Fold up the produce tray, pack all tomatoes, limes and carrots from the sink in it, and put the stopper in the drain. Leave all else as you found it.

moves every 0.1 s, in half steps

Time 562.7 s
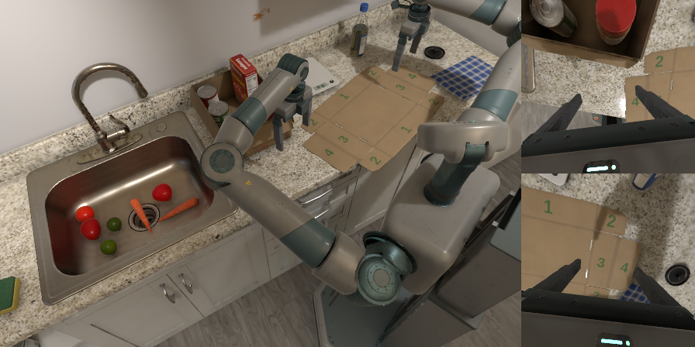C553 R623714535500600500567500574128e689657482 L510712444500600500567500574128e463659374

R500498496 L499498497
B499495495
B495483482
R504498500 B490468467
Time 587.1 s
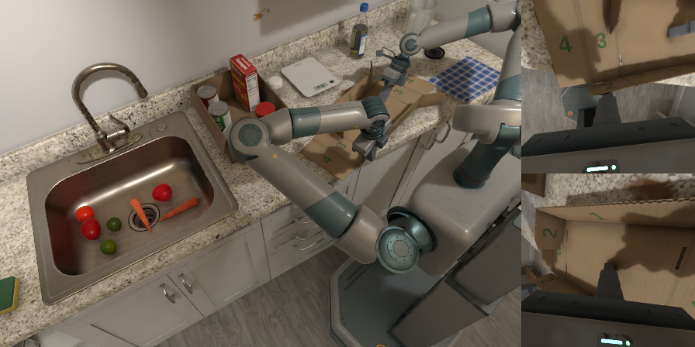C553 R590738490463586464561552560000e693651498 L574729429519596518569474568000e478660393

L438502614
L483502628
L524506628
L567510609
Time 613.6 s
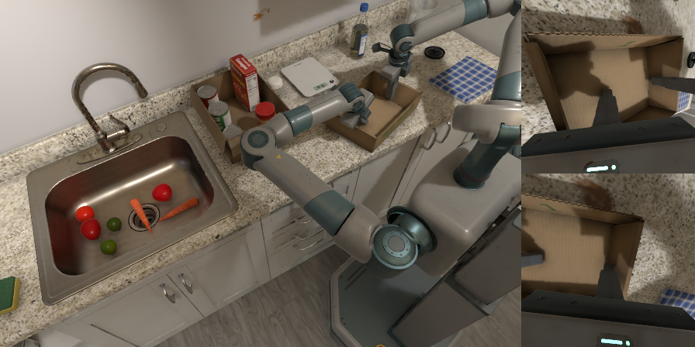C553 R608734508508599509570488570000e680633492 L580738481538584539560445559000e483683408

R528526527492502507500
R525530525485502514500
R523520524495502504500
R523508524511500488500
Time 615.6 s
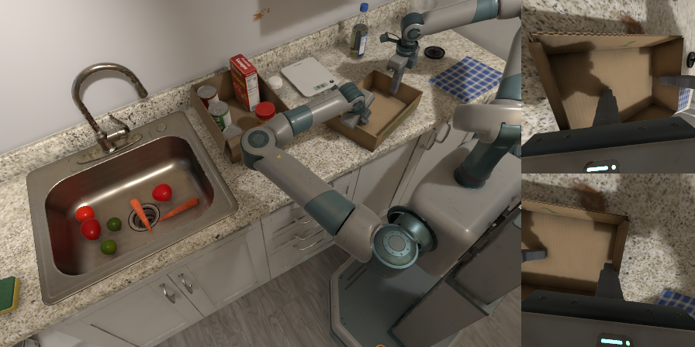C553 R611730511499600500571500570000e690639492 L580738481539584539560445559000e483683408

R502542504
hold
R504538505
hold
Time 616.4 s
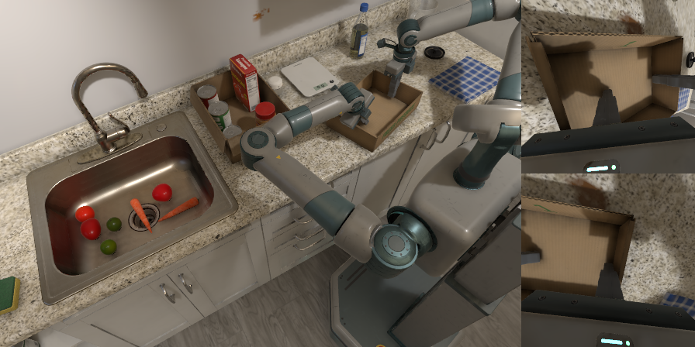C553 R611735511503600503571496571000e687639493 L580738481539584539560445559000e483683408

R509480505512500486500
R505462503501502498500
R503446502490502510500
R505442503487500515500
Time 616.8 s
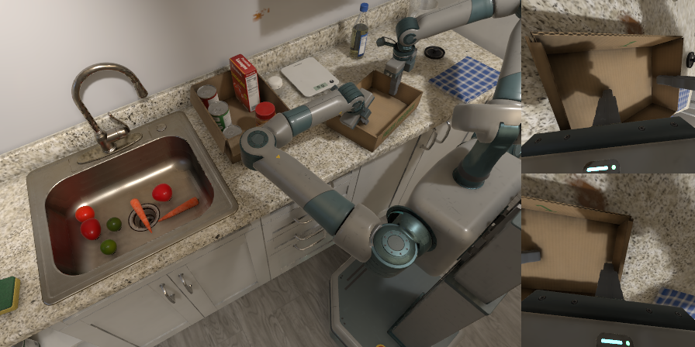C553 R611732511505600505571493570000e685635491 L580738481539584539560445559000e483683408

R504456505489500512500
hold
R501484503
hold
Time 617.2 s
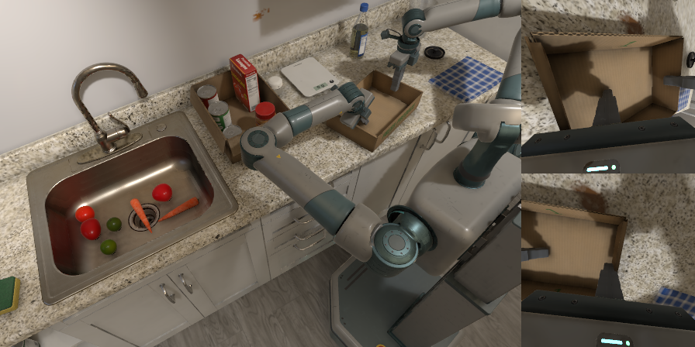C553 R611727511499600499571501570000e691637490 L580738481539584539560445559000e483683408

hold
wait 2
R501504503
R501518503
R501530503
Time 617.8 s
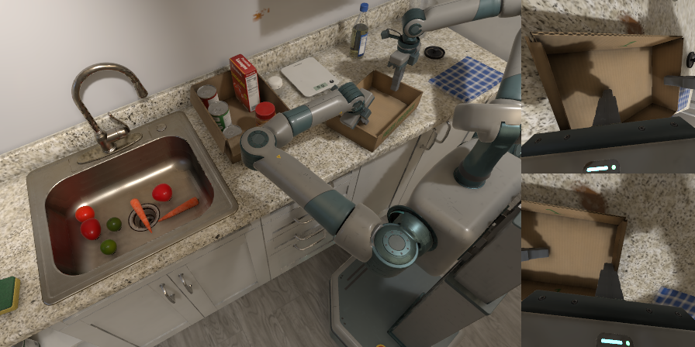C553 R611727511499600499571501570000e691637490 L580738481539584539560445559000e483683408

R502542504
R502544504
R501544503
R501538503
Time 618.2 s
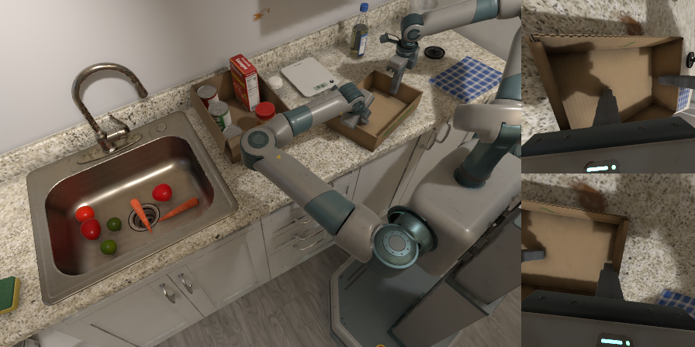C553 R611731511500600500571500570000e689638492 L580738481539583539560445558000e483683408

R502538504
L489544487
hold
hold
R499520502 L495526493
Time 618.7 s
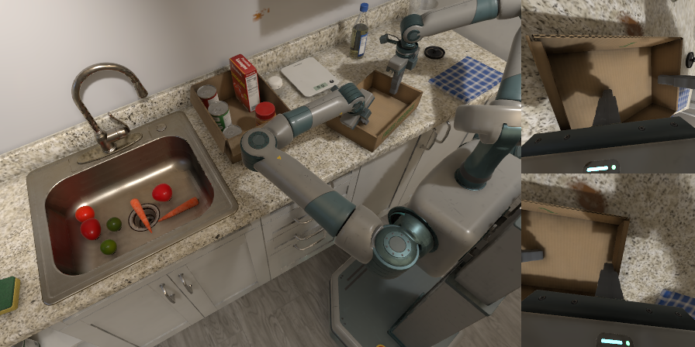C553 R611731511500600502571499570000e689638492 L580738481539583540560445558000e483684408

R496500500e502508504 L498510496
R491474495 L496490495483500513500
R488444493 L492474491481500517524
R491404495 L486468485476500523500
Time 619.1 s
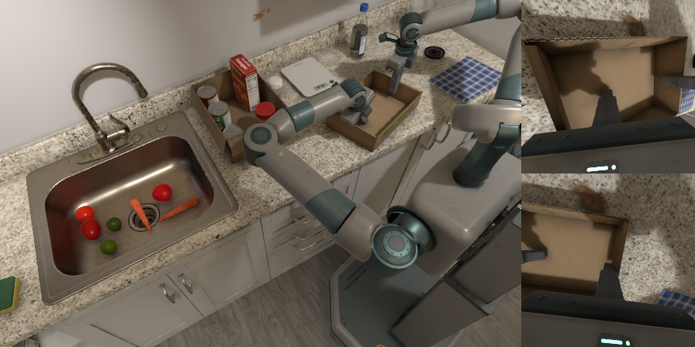C553 R610730511500600500571500570000e689638491 L580738481536586535561449561000e486680410

R508376502502502501510 L481474473472500530533
R539388533502510501509 L478482469468500532500
R568424566500518500514 L481494473467500534523
R590466592500524500500 L485500482468500532500
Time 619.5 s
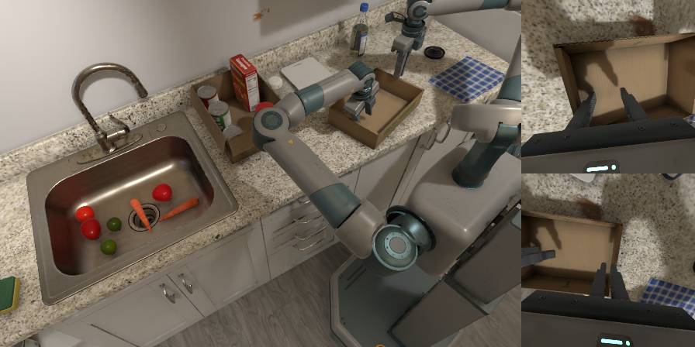C553 R612713513500600501573500569010e694634486 L577734478523595522567468567058e494669414

R599490604500528500508 L488512489468500532514
R601498605500530500500 L492522491472500530500
R601500605501530498508 L493528492476500526500
R604500605501530498500 L495532493484500516500
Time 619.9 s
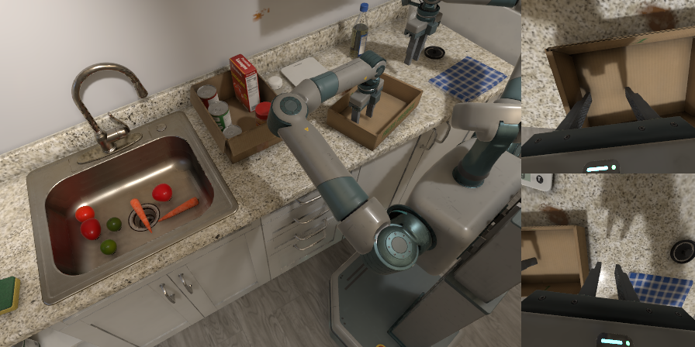C553 R630711532499600499584501555032e702641486 L575736477504600504571495570080e506665421

R603502606501528498508e522540515 L495532493
R605500607501528498500 L485526487
R605502607501528498509 L469514478499504502500
R604502609504530498500 L446512462500508500500
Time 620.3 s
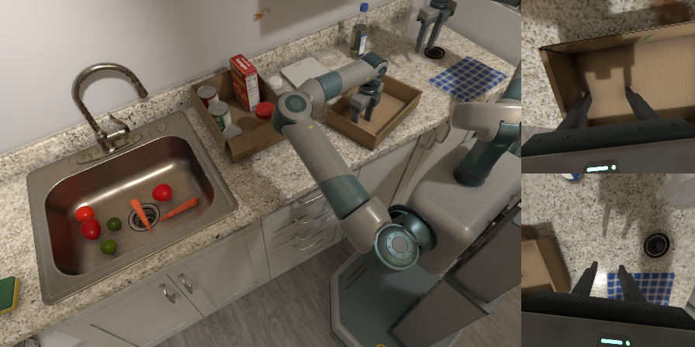C553 R647711550499600499591502541049e706646488 L574739475500600500571500570080e507666422

R602502608504530498508 L423512449500514500500e430506453
R601502610504530498500 L406512438500516500500
R600500607502528497505 L398512433500518500500
R590500597502526497500 L397512430500518500500
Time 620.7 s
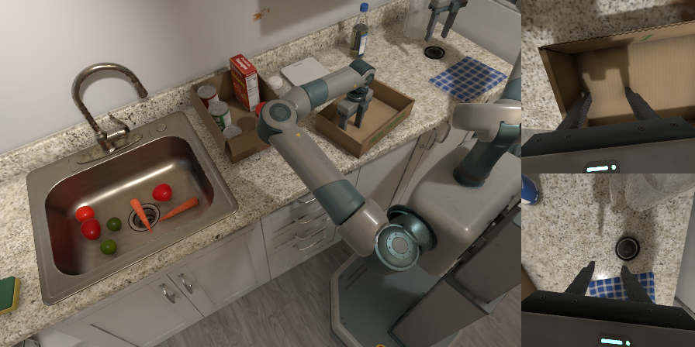C553 R663712567499600499597501526062e703650492 L561739467500600500577500564080e495666414

R575500579502522497500 L397512430500520500500
R547498552 L397512430500520500500
R525496525 L395512429500518500500e419516415
R507496508503502499500 L395512429500518500500e422514410
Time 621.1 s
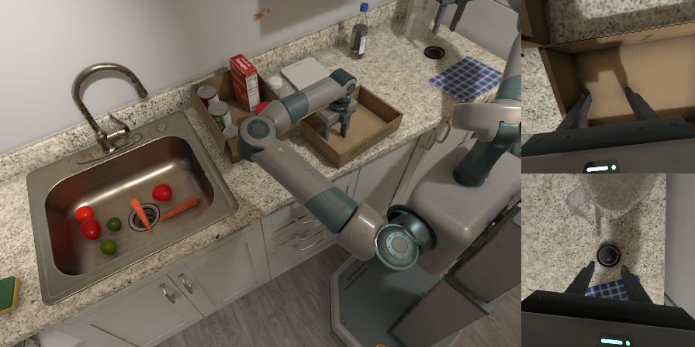C553 R673713577500600499599500516062e697652496 L545739457500600500583500556080e481668401

L395512429500516500500
L394512431498514499500
L393512433498510499500
L388512434500508500500
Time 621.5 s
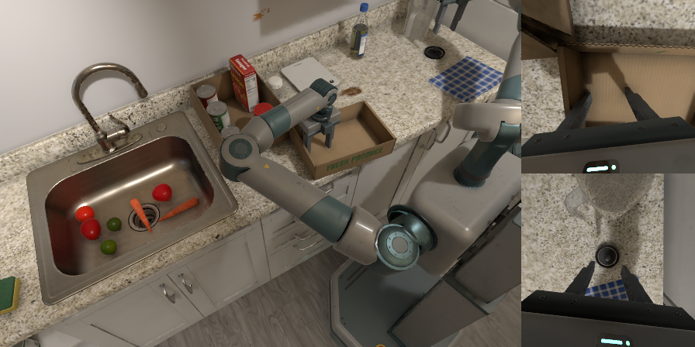C553 R674713578500600500599500516062e697652496 L530739448500600500587500549079e470669386

L386512433e443522394
L387512436500502500500e449520395
L387512436e455520397
L384512437e459524394
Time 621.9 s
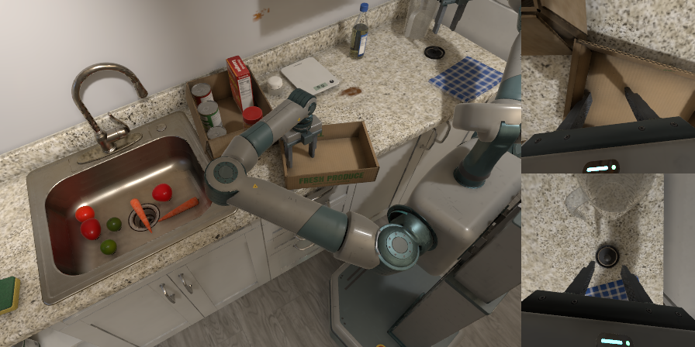C553 R674712578500600500599500516062e697652496 L516739439500600499589500545079e462672370

L379512438e461528391
L379512438e470522395
L388512439
L392512439
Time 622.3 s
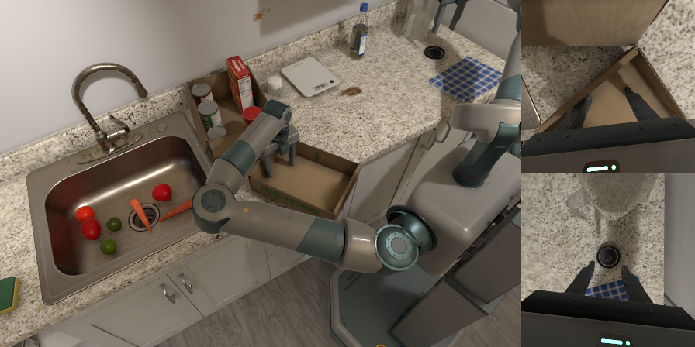C553 R673712578500600500599500516062e697652496 L498739430500600500589500546080e456674353

L399512443
L411512450
L431512459
L456512473
